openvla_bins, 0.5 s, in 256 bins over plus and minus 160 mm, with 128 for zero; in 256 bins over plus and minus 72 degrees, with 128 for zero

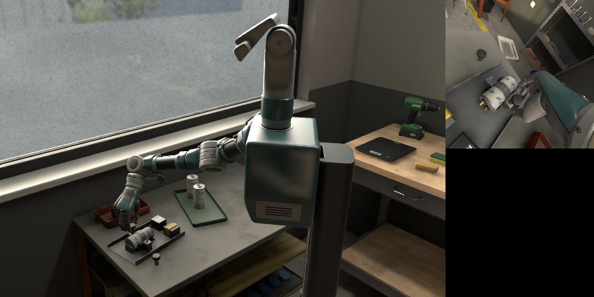R -340 285 1620, -1 92 40, -36 37 -85, 35, tips 15 22 124, 24 72 126, 6 72 125, -10 40 66, -21 39 60. Base. Camera 1800, 1 -92 -39

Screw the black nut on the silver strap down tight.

129 127 128 128 127 128 90 128 129 128 129 126 128 128 126 128 128 128 128 128 128 128 128 128 128
